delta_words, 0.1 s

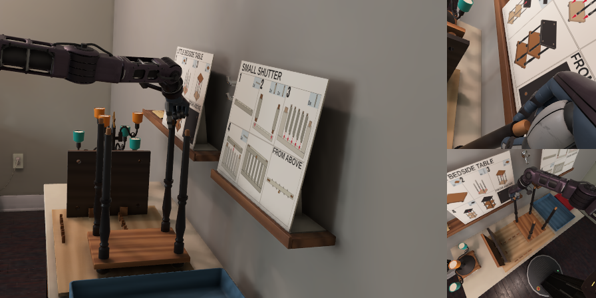R -135 295 1529, 1 100 0, 26 -1 96, 10, tips 13 22 105, 13 52 106, 6 36 63, -8 34 56, -18 33 51. Base. Camera 707, 2 23 97, 100 -9 0

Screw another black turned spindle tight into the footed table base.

R right 0 tipaway 0 close 3t500501499i501496500m500500500r500500500l500500499 B500500500
